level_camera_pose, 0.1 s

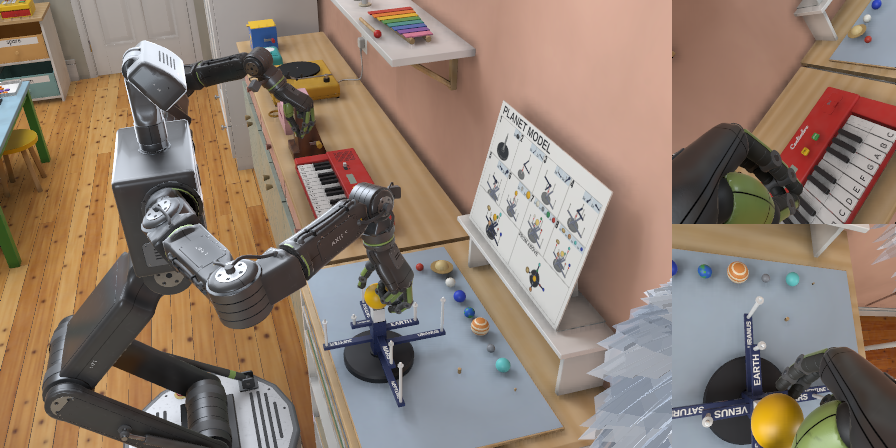R 41 839 1032, -41 89 20, 80 46 -38, 60, tips 15 10 124, 24 84 126, 7 84 125, -10 41 63, -22 40 57. L -141 787 1690, 0 100 0, -98 0 20, 0, tips 15 -43 124, 24 -51 125, 5 -51 125, -10 -41 61, -22 -40 55. Base. Camera 1802, -3 54 84, 100 5 0
R510710508459589520580546462060t500500500i500500500m500500500r500500500l500500500 L465697672500600500402500520000t500500500i500500500m500500500r500500500l500500500 B500500500

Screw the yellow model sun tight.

R510710508455589497589546507060t500499500r500500502l500500501 Lt500497499i500502500m501502499l501500499
